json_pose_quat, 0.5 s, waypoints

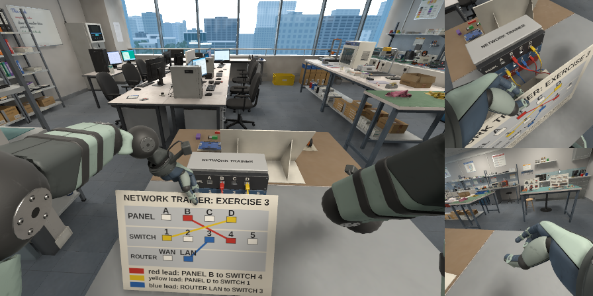R 449 -467 1126, 77 -31 -56, -38 -93 -1, 19, tips 13 17 104, 13 61 105, 5 36 62, -8 34 56. L 506 -10 1144, -54 -35 -77, -84 29 45, 0, tips 13 -32 104, 17 -42 104, 3 -42 103, -11 -41 102. Base. Camera 142 -17 1518, 84 -15 -52, -17 -99 0
{"right": {"position": [0.449, -0.467, 1.126], "rotation": [0.085, 0.866, -0.172, 0.461], "gripper": 0.019, "thumb": [0.013, 0.017, 0.104], "index": [0.013, 0.061, 0.105], "middle": [0.005, 0.036, 0.062], "ring": [-0.008, 0.034, 0.056]}, "left": {"position": [0.506, -0.010, 1.144], "rotation": [0.337, 0.594, -0.730, -0.036], "gripper": 0.000, "thumb": [0.013, -0.032, 0.104], "index": [0.017, -0.042, 0.104], "middle": [0.003, -0.042, 0.103], "ring": [-0.011, -0.041, 0.102]}, "base": [0.000, 0.000, 0.000]}

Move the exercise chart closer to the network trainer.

{"right": {"position": [0.451, -0.466, 1.126], "rotation": [0.086, 0.867, -0.172, 0.460], "index": [0.012, 0.062, 0.105], "middle": [0.005, 0.037, 0.062]}, "left": {"position": [0.502, -0.009, 1.138], "rotation": [0.337, 0.593, -0.730, -0.039], "thumb": [0.015, -0.058, 0.091], "index": [0.017, -0.033, 0.100], "middle": [0.004, -0.039, 0.102], "ring": [-0.009, -0.036, 0.100]}, "base": [0.000, 0.001, 0.001]}
